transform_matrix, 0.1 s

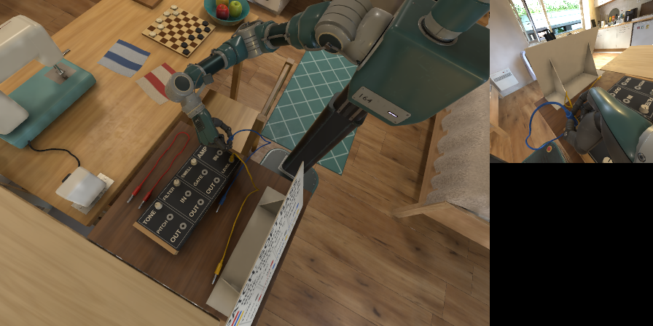R 305 -274 139, -42 66 -63, 81 58 6, 2, tips 18 35 106, 18 58 108, 7 45 63, -10 43 56, -22 42 51. Base. Camera 616 -125 796, -38 -10 -92, -55 83 13
matrix: -0.404 0.815 -0.416 0.305 0.487 0.576 0.656 -0.274 0.774 0.063 -0.630 0.139; gripper: 0.002; thumb: 0.018 0.035 0.106; index: 0.018 0.058 0.108; middle: 0.007 0.045 0.063; ring: -0.010 0.043 0.056; little: -0.022 0.042 0.051
base: 0.000 0.000 0.000

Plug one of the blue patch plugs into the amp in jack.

matrix: -0.315 0.842 -0.438 0.321 0.476 0.539 0.695 -0.289 0.821 0.011 -0.570 0.119; gripper: 0.000; thumb: 0.019 0.043 0.102; index: 0.020 0.051 0.104
